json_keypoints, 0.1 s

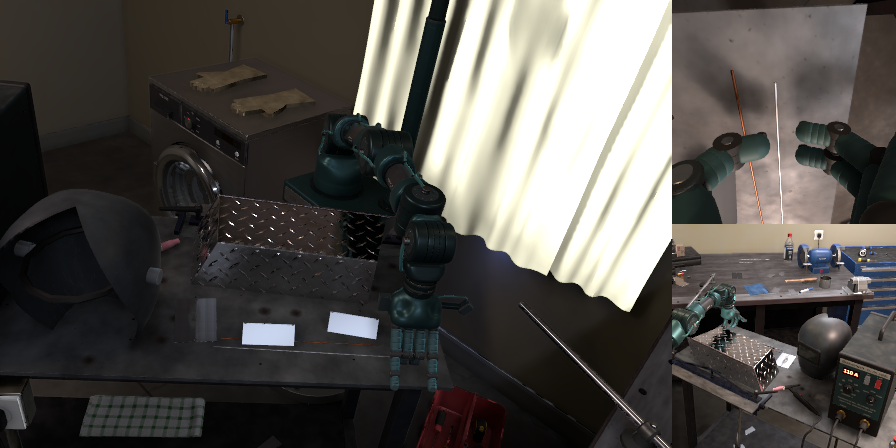R 463 684 20, 7 10 -99, 61 78 12, 19, tips 0 -21 129, 35 98 133, 12 17 131, -12 17 131, -35 98 133. Camera 1151 1100 816, -60 -57 -56, -75 65 14
{"arm": {"points": [454.5, 672.5, 139.6, 450.7, 668.8, 18.1, 474.6, 699.4, 22.7], "thumb": [0.0, -20.7, 129.3], "index": [34.5, 98.2, 133.0], "middle": [11.5, 16.6, 130.8], "ring": [-11.5, 16.6, 130.8], "little": [-34.5, 98.2, 133.0]}}

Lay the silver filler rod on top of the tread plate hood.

{"arm": {"points": [454.9, 675.7, 133.9, 449.8, 670.0, 12.7, 472.1, 698.6, 15.9], "thumb": [0.0, -21.1, 128.6], "index": [34.5, 101.9, 129.4], "middle": [11.5, 15.0, 130.3], "ring": [-11.5, 15.0, 130.3], "little": [-34.5, 101.9, 129.4]}}
